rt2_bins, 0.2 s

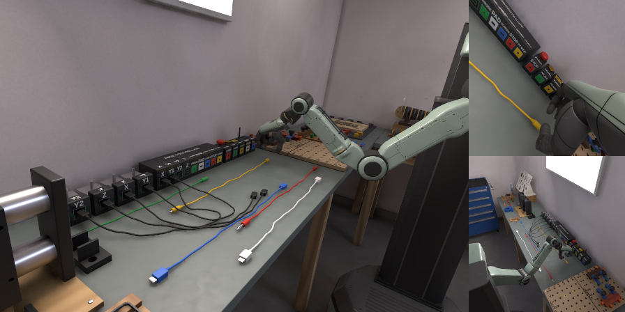R 205 -660 60, -24 -1 -97, 5 -100 0, 12, tips 22 34 129, 24 78 131, 8 52 90, -13 49 80. Base. Camera 1268 -146 425, -79 -51 -33, -57 82 9

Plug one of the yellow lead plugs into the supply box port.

0 129 123 115 128 128 126 227 128 128 128 128 128 128 128 128 128 128 128 128 128 128 128
